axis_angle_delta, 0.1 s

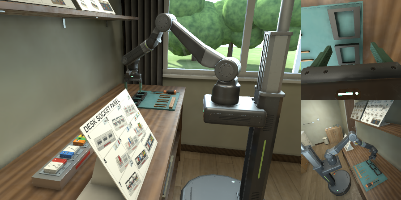R 658 -249 96, 0 1 -100, 100 0 0, 94. Base. Camera 216 1230 541, 20 -93 -32, -98 -21 0

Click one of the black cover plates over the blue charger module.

position: -0.5 -6.8 0.0; rotation: -0.98 -0.15 -0.13 0.3
base: 0.0 0.0 0.0
